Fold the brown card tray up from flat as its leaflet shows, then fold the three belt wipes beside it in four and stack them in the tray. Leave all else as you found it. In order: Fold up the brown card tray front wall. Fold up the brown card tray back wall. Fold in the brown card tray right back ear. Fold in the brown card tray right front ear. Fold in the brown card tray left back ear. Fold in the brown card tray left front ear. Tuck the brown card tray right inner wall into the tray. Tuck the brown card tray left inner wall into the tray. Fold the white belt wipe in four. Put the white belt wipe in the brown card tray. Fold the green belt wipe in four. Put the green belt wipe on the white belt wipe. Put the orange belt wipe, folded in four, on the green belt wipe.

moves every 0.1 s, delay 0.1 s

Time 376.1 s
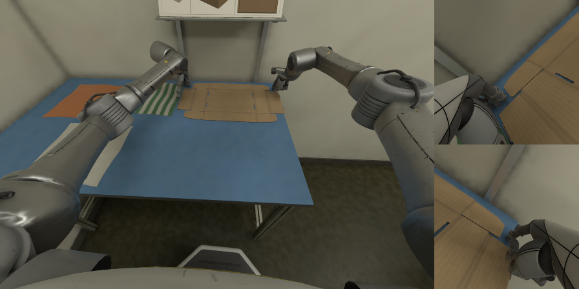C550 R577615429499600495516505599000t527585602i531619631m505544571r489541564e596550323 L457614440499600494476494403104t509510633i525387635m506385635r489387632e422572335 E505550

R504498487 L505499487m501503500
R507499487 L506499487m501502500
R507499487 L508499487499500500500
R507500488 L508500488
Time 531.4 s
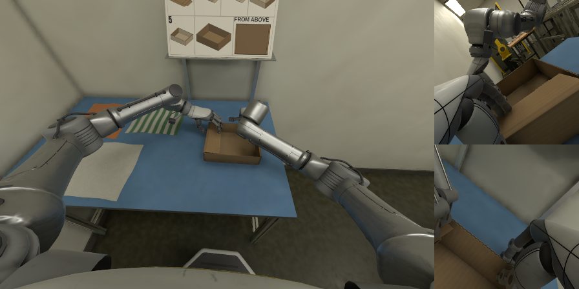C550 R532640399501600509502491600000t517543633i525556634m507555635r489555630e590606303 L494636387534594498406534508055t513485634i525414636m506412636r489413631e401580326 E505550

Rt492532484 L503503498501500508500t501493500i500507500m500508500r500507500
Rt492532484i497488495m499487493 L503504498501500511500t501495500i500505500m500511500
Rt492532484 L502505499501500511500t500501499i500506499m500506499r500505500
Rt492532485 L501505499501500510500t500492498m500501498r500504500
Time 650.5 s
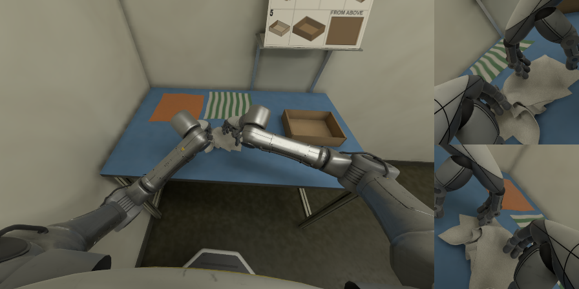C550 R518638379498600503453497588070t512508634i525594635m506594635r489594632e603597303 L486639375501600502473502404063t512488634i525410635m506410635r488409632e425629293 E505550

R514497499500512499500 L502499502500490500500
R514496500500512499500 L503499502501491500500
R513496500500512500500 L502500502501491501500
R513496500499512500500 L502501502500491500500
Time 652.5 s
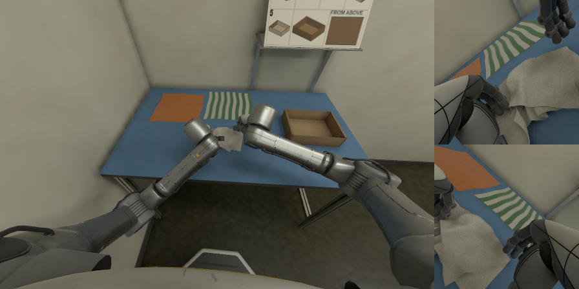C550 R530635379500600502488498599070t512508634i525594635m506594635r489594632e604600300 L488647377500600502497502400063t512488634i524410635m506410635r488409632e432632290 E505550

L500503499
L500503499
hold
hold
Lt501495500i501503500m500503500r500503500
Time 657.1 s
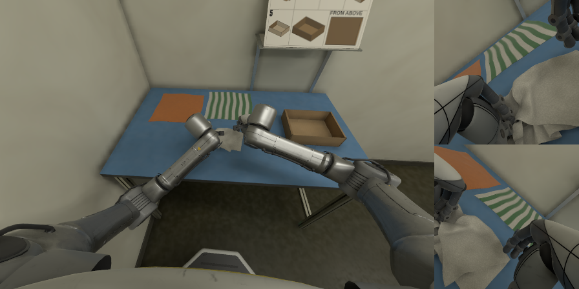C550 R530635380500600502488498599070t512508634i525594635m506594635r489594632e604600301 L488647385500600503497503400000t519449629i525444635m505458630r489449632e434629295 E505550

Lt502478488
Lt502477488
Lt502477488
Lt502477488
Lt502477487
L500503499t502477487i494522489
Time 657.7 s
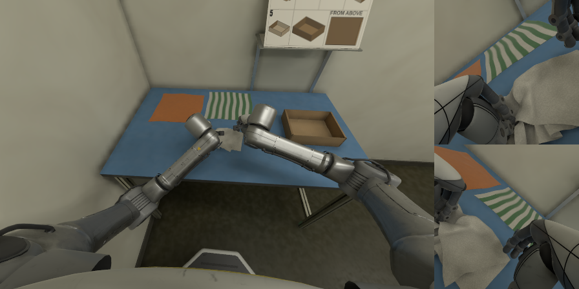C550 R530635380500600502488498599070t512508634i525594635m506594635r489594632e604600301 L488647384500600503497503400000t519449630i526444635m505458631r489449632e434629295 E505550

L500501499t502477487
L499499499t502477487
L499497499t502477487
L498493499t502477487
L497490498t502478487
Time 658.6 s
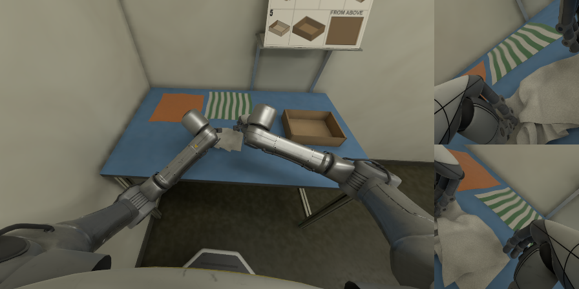C550 R530635379500600502488498599070t512508634i525594635m506594635r489594632e604600300 L485641383500600503497503400000t519448629i526443636m505459630r489449632e432629295 E505550

L492490496t502478488
L493492497t502478488m500501500e493497503
L495495498t503484491i495519491m501496501r500496500
Lt502492495i496515494m501494502
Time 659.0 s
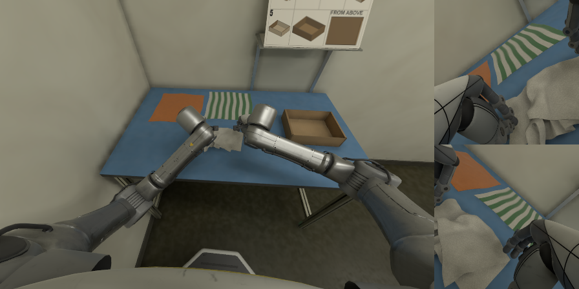C550 R530635379500600502488498599070t512508634i525594635m506594635r489594632e604600300 L482638382500600503497503400000t519448630i525443636m505457630r489448632e430628296 E505550

Lt500500499i498510497m501492503
Lt499508501i500506498m501491504
Lt498511503i499502500m501490505
L501499501t497514503i501495501m501488505r500494501
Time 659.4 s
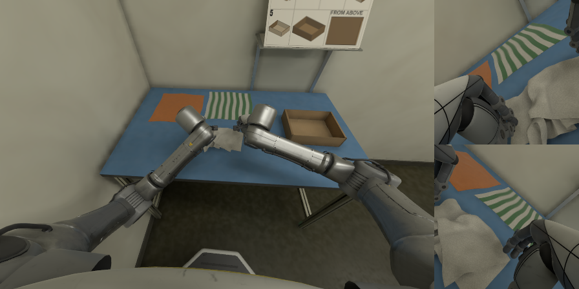C550 R530635379500600502488498599070t512508634i525594635m506594635r489594632e604600300 L482638382500600502497502400000t518453630i526444636m506453631r489445632e430628296 E505550

L501499504500501500500t496524503i502482502m501477505r500481501
L501498508t495531502i501473501m501467504r500471500
L502498511500501500500t496523500i501472499m499478500r500479499
L503498511t498512500i499483497m499484499
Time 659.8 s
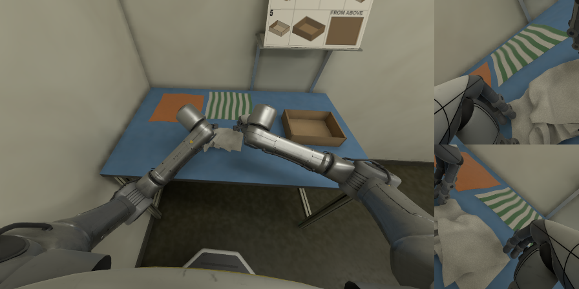C550 R530635379500600502488498599070t512508634i525594635m506594635r489594632e604600300 L483638385500600502495502400047t513483633i527419638m507421636r488418632e431627298 E505550

L502498511500501500500m499492499r500495499
L502498511t500500501i499498499m500495500
L502498512500501500500i499500499r500497500
L502498512500501500500
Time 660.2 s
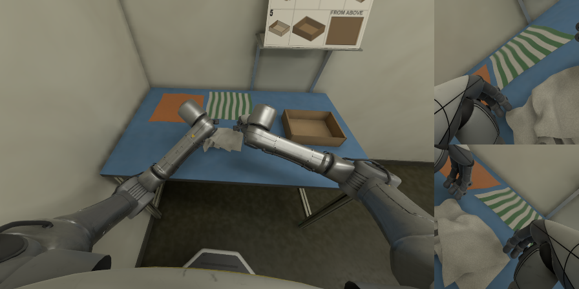C550 R530635379500600502488498599070t512508634i525594635m506594635r489594632e604600300 L484637391500600502494502400058t513487634i526412636m506414635r488413631e432624302 E505550

L502498511499501500500t500499500
L502498511t500499500i500501500
L502497512500501500500
L502499512
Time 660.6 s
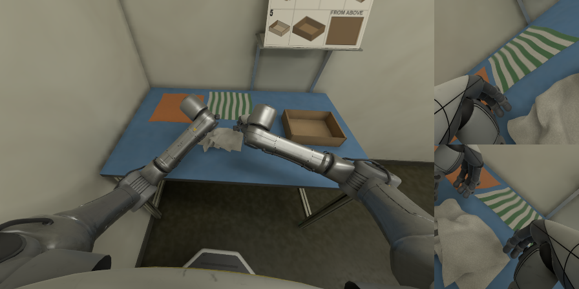C550 R530635379500600502488498599070t512508634i525594635m506594635r489594632e604600300 L485637396499600500493500400056t513486634i525413636m506414635r488413631e434621306 E505550

L502501511500501500500
L502505508
L502508506
L501508503
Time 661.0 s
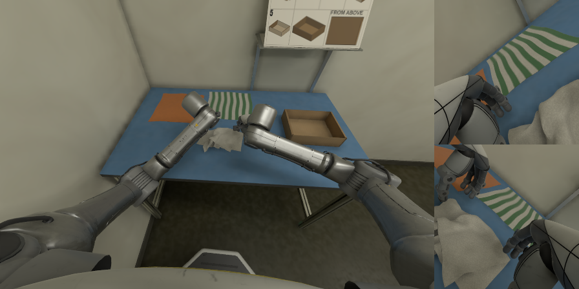C550 R530635379500600502488498599070t512508634i525594635m506594635r489594632e604600300 L486639400499600500492499400056t513486634i525413636m506414635r488413631e435619308 E505550

L501505501
L500503499
hold
hold
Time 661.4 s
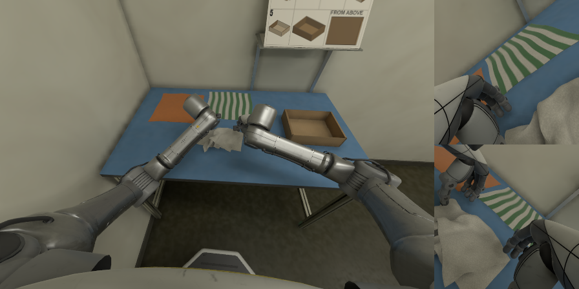C550 R530635379500600502488498599070t512508634i525594635m506594635r489594632e604600300 L486641401499600500492500400056t513486634i525413636m506414635r488413631e436620307 E505550

L499503498
L498508496
L498510497
L499509498
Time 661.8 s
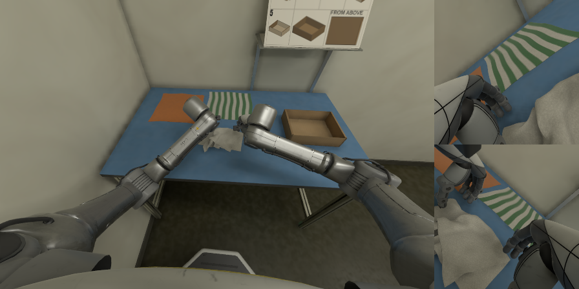C550 R530635379500600502488498599070t512508634i525594635m506594635r489594632e604600300 L486644400499600500492500400056t513486634i525413636m506414635r488413631e435621306 E505550

L500507499
L500506499
L500504499
L500502499
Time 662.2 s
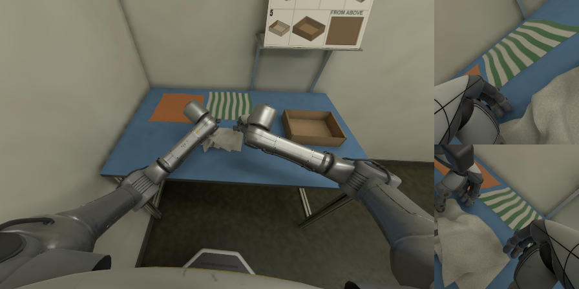C550 R530635379500600502488498599070t512508634i525594635m506594635r489594632e604600300 L486647400499600500492500400056t513486634i525413636m506414635r488413631e435622305 E505550

hold
hold
Lt501496500i500504500m500504500r500504500
Lt501495500i500505500m500505500r500505500
Li500505500m500505500r500505500
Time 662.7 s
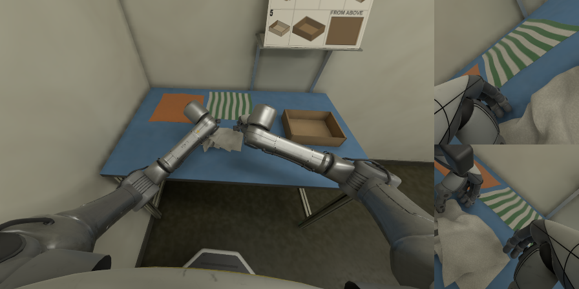C550 R530635379500600502488498599070t512508634i525594635m506594635r489594632e604600300 L486647400499600500492500400052t513485634i525417636m506417635r488416631e435622305 E505550

Li500505500m500505500r500505500
Lt501496500i500505500m500505500r500505500
Lt501495500i500506500m500505500r500505500
Li500506500m500505500r500505500
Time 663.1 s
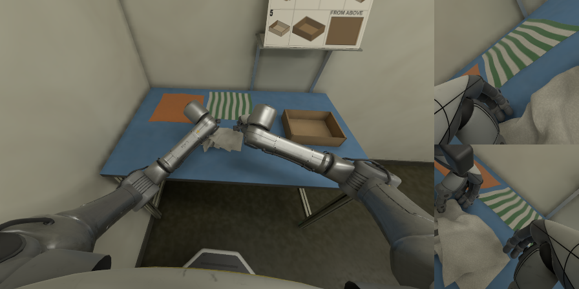C550 R530635379500600502488498599070t512508634i525594635m506594635r489594632e604600301 L486647400499600500492500400044t513483634i525423636m506423635r488422631e435622305 E505550

Lt501495500i500506500m500505500r500505500
Lt501494500i500506500m500505500r500505500
Li500506500m500505500r500505500
Lt501494500i500506500m500505500r500505500
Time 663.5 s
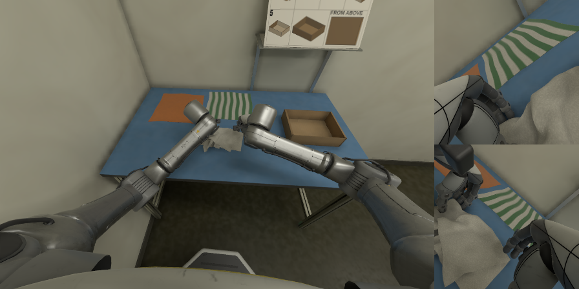C550 R530635379500600502488498599070t512508634i525594635m506594635r489594632e604600301 L486647400499600500492500400035t513481634i525431636m506429636r489429631e435622305 E505550

Lt501493500i500506500m500505500r500505500
L499501500t501493500i500506500m500505500r500505500
Lt501492500i500506500m500506500r500505500
Lt501497500i500506500m500506500r500505500
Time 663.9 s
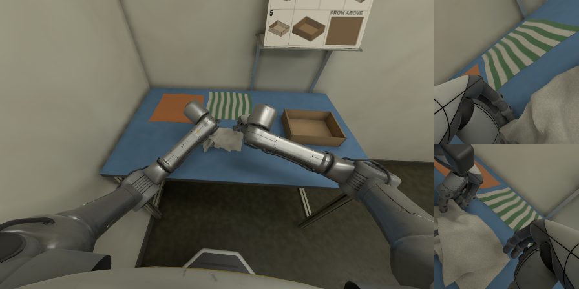C550 R530635379500600502488498599070t512508634i525594635m506594635r489594632e604600301 L486647400499600500492500400024t514478635i525438636m506436636r489435632e435622306 E505550

Li500506500m500506500r500506500
Li499507499m500506499r500506500
Li499507498m500506499r500506500
Lm500506500r500506500
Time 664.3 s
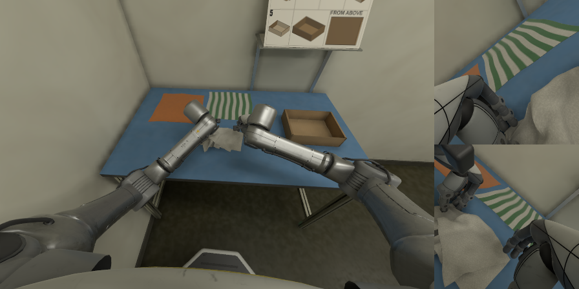C550 R530635379500600502488498599070t512508634i525594635m506594635r489594632e604600301 L486647400499600500492500400017t514478635i525447635m506443635r489442632e435621306 E505550

Lm500505500r500506500
Lt501493499
Lt503478495i498505498m500503497
Lt504464489i496513494m500507495
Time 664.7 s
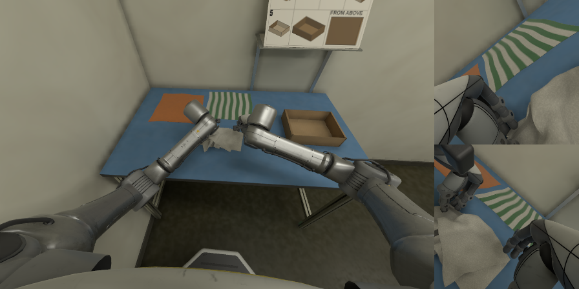C550 R530635379500600502488498599070t512508634i525594635m506594635r489594632e604600301 L486647400499600500492500400007t515472634i524450634m506448635r489448632e435622306 E505550

Lt505458483i495518491m499510494
L500500499t504465485
Lt504464484m500512494
L500500500t504464484i493518491m502510496
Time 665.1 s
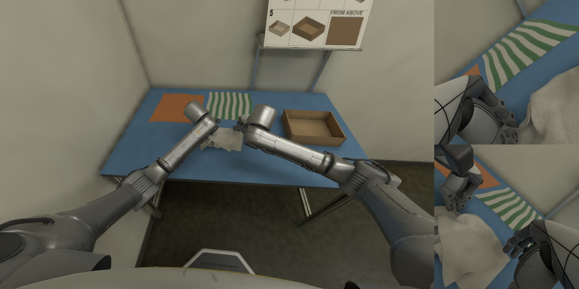C550 R530635379500600502488498599070t512508634i525594635m506594635r489594632e604600301 L486647400499600500492500400000t516463633i525450634m503451633r489450631e435622305 E505550

Lt504465484
L500501500t504465483i493520489
L500501500t504464483
L500500500t504464483
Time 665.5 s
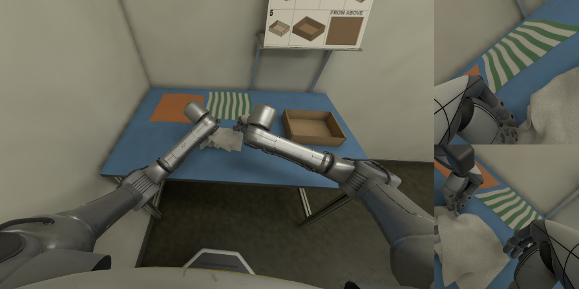C550 R530635379500600502488498599070t512508634i525594635m506594635r489594632e604600301 L486647401499600500492500400000t517462633i525450635m503452634r489450631e435621306 E505550

Lt504465483
Lt504465483
L500500501t504465483
Lt504465483
Lt504465483
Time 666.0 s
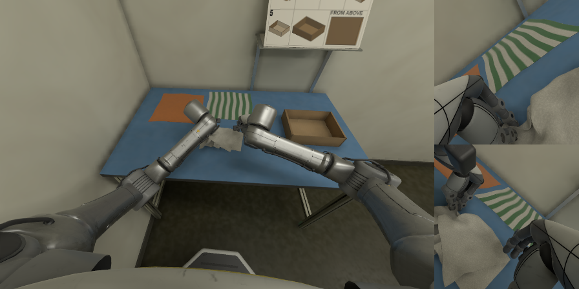C550 R530635379500600502488498599070t512508634i525594635m506594635r489594632e604600301 L486647401499600500492500400000t517462633i525449635m503452634r489450631e436621306 E505550

L499501500t504465483
Lt504465483
Lt504465483
L500501501t504465483
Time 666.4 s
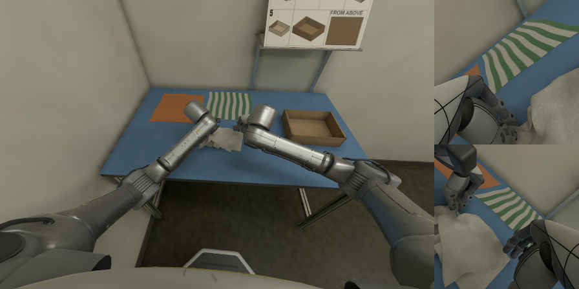C550 R530635379500600502488498599070t512508634i525594635m506594635r489594632e604600301 L486647401499600500492500400000t517462633i525449635m503452634r489450631e436621306 E505550

Lt504465483
Lt504465483
Lt504465483
L499501501t504465483
Lt504465483
L500501501t504465483
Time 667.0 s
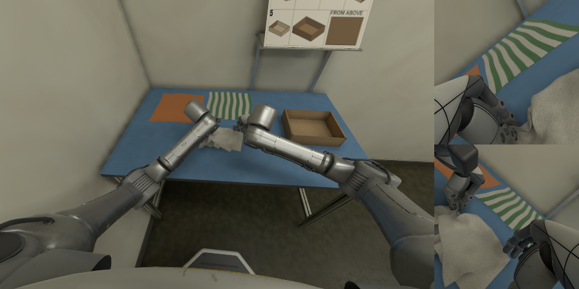C550 R530635379500600502488498599070t512508634i525594635m506594635r489594632e604600301 L486647402499600500492500400000t517461633i525449635m503452634r489450631e436621307 E505550

Lt504465483
Lt504465483
Lt504465483
Lt504465483
Lt504465483
Lt504465483
Lt504465483
R500500501500502500500t501504500i500496500m500497500r500497500 L499500500501501499500t504465483
R500500503500504500500t501506500i500495500m500495500r500495500 L498499500t504465483
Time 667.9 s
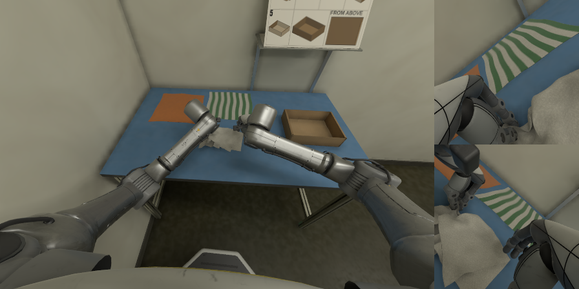C550 R530635380500600502489498599068t512509634i525593635m506593635r489594632e603600301 L486647402500600500491500400000t517461633i525449635m503452634r489450631e436621307 E505550

R499500506500506501500i500495500m500495500 L496497499500502499500t504465483m502508495
R499500510500509501500t500501500i500499500m500499500r500496500e490499507 L495495498500503499500t504466483
R499501511500510501500t500509500i499495500m500498500 L495495498500503498500t504465483
R499501511500510501500t500501500i500499500r500499500 L494494499500503498500t504465483
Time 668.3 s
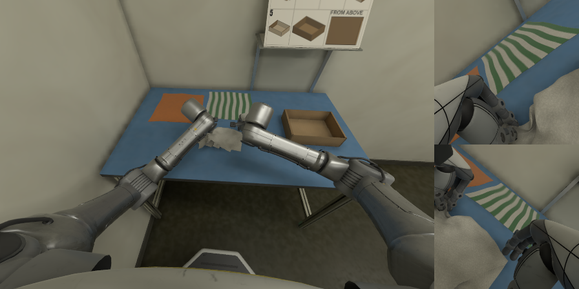C550 R530636384498600501501499600058t513514634i525588635m506589635r489588632e600600303 L484646402501600500487500401000t517461633i525449635m505452634r489449632e433621306 E505550

R499501511500511501500t500504500i500497500r500499500 L494494499500503499500t504465483m500509495
R499500511500511500500t500498500i500501500m500499500 L495494498500503499500t504465483
R499501511500510500500 L495495498500503498500t504465483
R499501510500510501500i500501500 L493495499500503498500t504465483
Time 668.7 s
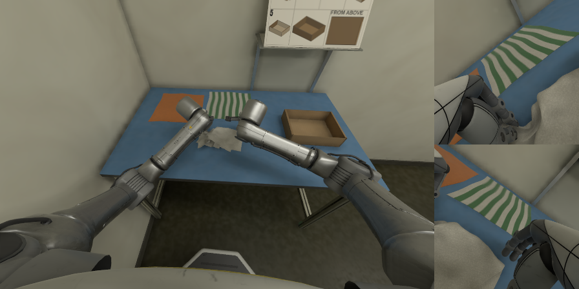C550 R530637389497600501516500599055t513516634i525587635m506587635r489588632e594601305 L482644401504600500483501401000t517461633i525449635m505451634r489449632e430621306 E505550

R499502510500511501500 L493496499499504499500t504465483
R498504509500511500500 L493497499499504499500t504465483
R498507508500511500500 L493497499500504499500t504465483
R498508508501510500500 L493497498500503499500t504465483
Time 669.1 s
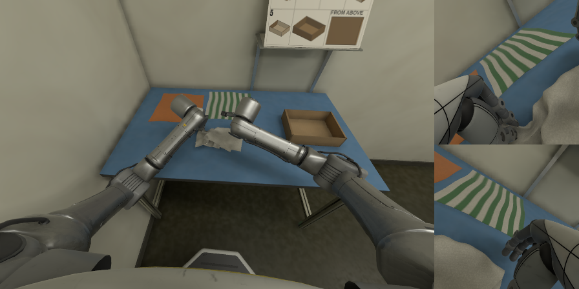C550 R529639393496600500532501595055t513515634i525587635m506587635r489587632e587602307 L479643401505600499477500403000t517460633i526449635m505451634r489449632e427620306 E505550

R499507507501509499500 L495497498500503499500t504465483
R499505504501507499500 L496498499t504465483
R499502502501504500500 L497498499500501499500t504465483
Lt504465483
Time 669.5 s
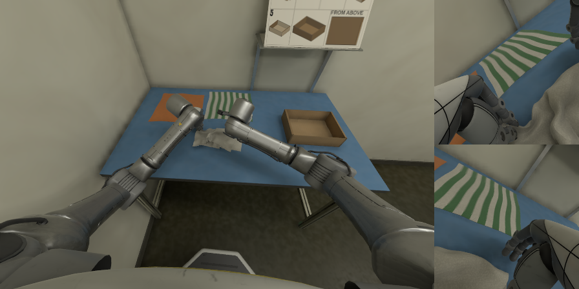C550 R529642396497600502542500591055t513515634i525587635m506587635r489587632e582603308 L477642401507600499475500403000t517460633i526448635m505451634r489449632e425620305 E505550

L500499499500501500500t504465483
R500499499500500500500 Lt504465483
Lt504465483
R499502499 Lt504465483
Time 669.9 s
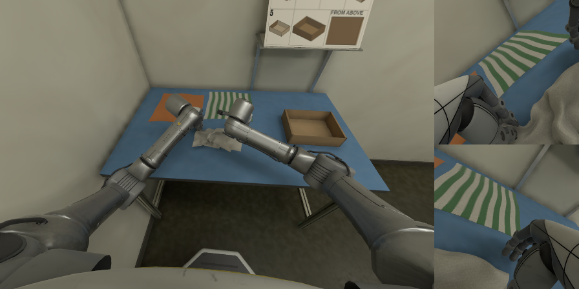C550 R529642396497600502542500591055t513515634i525587635m506587635r489587632e582603308 L477642401507600498474500404000t517460633i526448635m505451634r489449632e425620306 E505550

R498506498500500498500 Lt504465482
R497509497 Lt504465482
R498509498 Lt504465482
R500508499 Lt504465482
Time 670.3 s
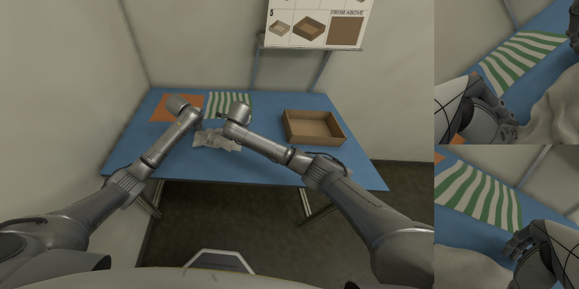C550 R528645395499600501542499591055t513515634i525587635m506587635r489587632e580604308 L477642401507600498474500403000t517460633i526448635m505451635r489449632e425620306 E505550

R501506499 Lt504465482
R501504499 Lt504465482
R500503499e500498502 Lt504465483
R500503499 Lt504465483
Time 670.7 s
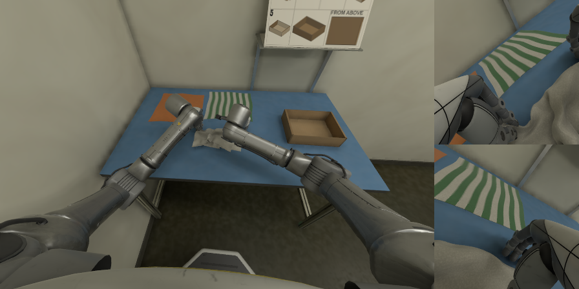C550 R528647396498600501542499591056t513515634i525587635m506587635r489587632e580605308 L477642401507600498474500403000t517460633i526448635m505451635r489449632e425620306 E505550

Lt504465482
Rt500499501 Lt504465482
Lt504465482
Lt504465482
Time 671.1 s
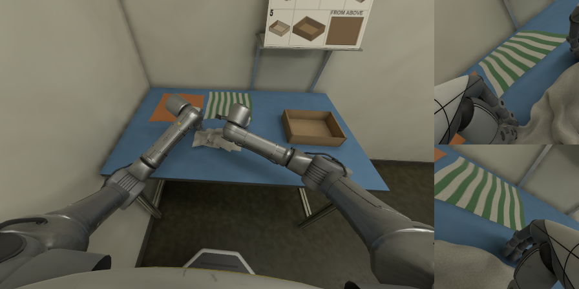C550 R528647396498600501542500591056t513515634i525587635m506587635r489587632e580604308 L477642401507600498474500403000t517460633i526448635m505451635r489449632e425620306 E505550

Rt500503500i500497500m500497500r500496500 Lt504465482
Rt501504500i500495500m500495500r500495500 Lt504465482
R501503499t501505500i500495500m500495500r500495500 Lt504465482
Ri500495500m500495500r500494500 Lt504465482
Ri500495500m500495500r500494500 Lt504465482
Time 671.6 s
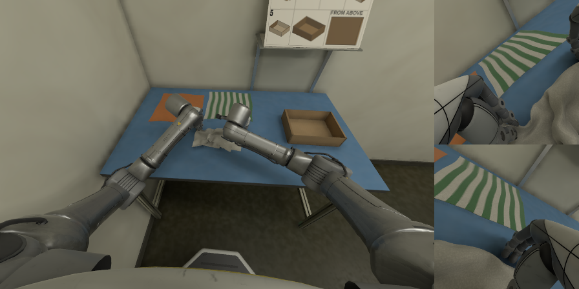C550 R528647396498600501542500591050t513516634i525582635m506582635r489582632e581604309 L477642401507600498474500403000t517460633i526448635m505451635r489449632e425620306 E505550

Rt501505500i500495500m500495500r500494500 Lt504465482
Ri500495500m500495500r500494500 Lt504465482
Rt501506500i500495500m500495500r500494500 Lt504465482
Ri500495500m500495500r500494500 Lt504465482
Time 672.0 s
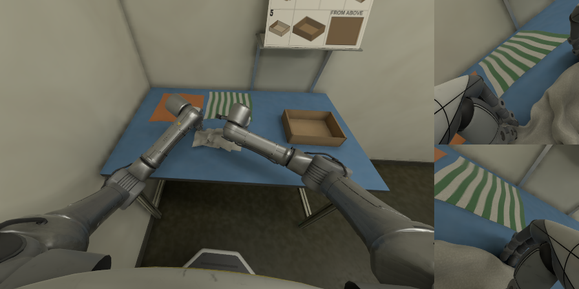C550 R528647396498600501542500591043t513516634i525575635m506576635r489574632e581604309 L477642401507600498474500403000t517460633i526448635m505451635r489449632e425620306 E505550

Rt501507500i500495500m500495500r500494500 Lt504465482
Rt500502500i500495500m500495500r500494500 Lt504465482
Ri500495500m500495500r500494500 Lt504465482
Ri500495500m501495500r500494499 Lt504465482
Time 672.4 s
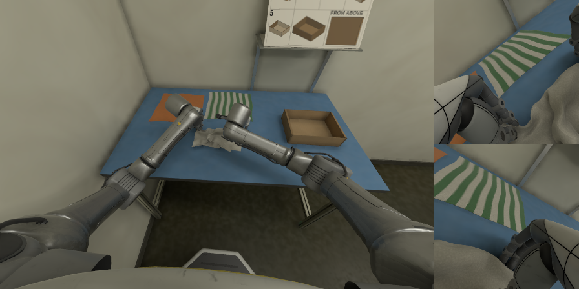C550 R528647396498600501542500591037t513516634i525569635m506569635r489566632e581604309 L477642401507600498474500403000t517460633i526448635m505451635r489449632e425620306 E505550

Ri500495500m501495500r500494499 Lt504465482
Ri500495500m500495500r500494500 Lt504465482
Ri500494500m500495500 Lt504465482
Ri500494500m500494500r500495500 Lt504465482
